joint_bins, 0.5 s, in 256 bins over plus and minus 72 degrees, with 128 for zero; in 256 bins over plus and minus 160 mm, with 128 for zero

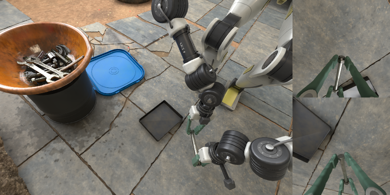R joints 63 7 -80 70 -15 -56 54, 414 20 75, 16 12 -98, -64 77 -1, 23. L joints 68 10 -54 60 -42 -56 -52, 523 112 79, 1 -2 -100, 64 -77 2, 22. Torso joints 21. Camera 792 -37 747, -47 -29 -83, -62 78 8

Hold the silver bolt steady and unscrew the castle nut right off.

128 128 128 128 128 128 128 1 128 128 128 128 128 128 128 0 128
